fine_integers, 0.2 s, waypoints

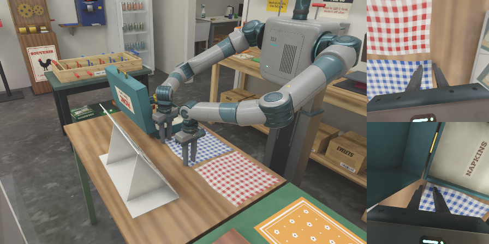R 620 -223 813, -2 0 -100, -97 -24 2, 34. L 615 -11 813, -2 0 -100, 99 16 -2, 35. Base. Camera 1138 751 1526, -47 -74 -48, -85 53 2
62042,-22271,81291,24627,-19377,-226,3388,61488,-1116,81277,-20229,-23873,209,3454,0,0,0

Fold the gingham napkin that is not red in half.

61980,-22286,80909,24625,-19383,-254,3395,61495,-1092,80904,-20216,-23878,200,3451,7,-10,0
